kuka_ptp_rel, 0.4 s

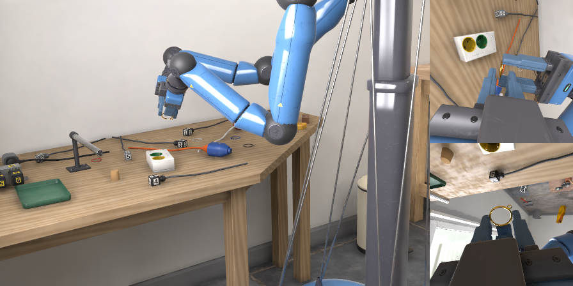R joints -22 38 68 48 -101 82, 544 151 194, -28 67 -68, -78 -58 -25, 37. L joints 11 2 127 34 -94 32, 522 175 212, 56 -46 -69, 27 -68 68, 20. Torso joints 670. Base. Camera -458 1621 573, 48 -84 -27, -87 -48 -5

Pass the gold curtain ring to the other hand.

R: PTP_REL {A1 -0.03, A2 -0.05, A3 0.12, A4 -0.01, A5 -0.02, A6 0.06}
R: GRIP(32.9)
L: PTP_REL {A1 -1.53, A2 0.10, A3 -2.39, A4 -0.94, A5 2.60, A6 -0.26}
